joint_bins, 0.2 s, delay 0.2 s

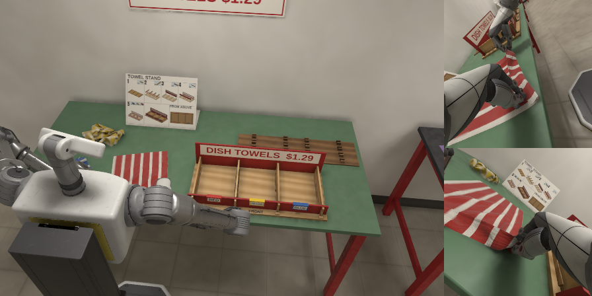R joints 22 48 -77 129 -22 -74 84, 458 -127 26, 26 5 -97, 95 17 26, 0, tips 18 45 134, 28 53 135, 7 54 134, -11 45 62. L joints 65 59 -117 128 2 -27 63, 406 105 18, 0 0 -100, -34 94 0, 0, tips 19 -51 133, 28 -55 136, 5 -40 129, -11 -46 61. Torso joints 764. Base. Camera -565 -500 1363, 71 6 -70, 10 -99 1

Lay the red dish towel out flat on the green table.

126 130 127 131 127 128 126 92 128 128 128 127 129 128 128 128 128 128 127 129 127 130 127 130 125 131 125 0 128 128 128 128 128 128 128 128 128 128 128 128 128 128 128 128
